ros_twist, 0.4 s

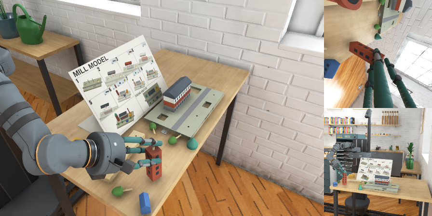R 797 177 133, 31 79 -53, -71 57 42, 42. Base. Camera 1065 -195 650, -43 67 -61, 84 54 0

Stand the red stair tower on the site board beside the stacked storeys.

twist: {linear: {x: 0.000, y: 0.000, z: 0.008}, angular: {x: 0.00, y: 0.00, z: 0.00}}
gripper: {position: 0.033}
cmd_vel: {linear: {x: 0.000, y: 0.000}, angular: {z: 0.000}}
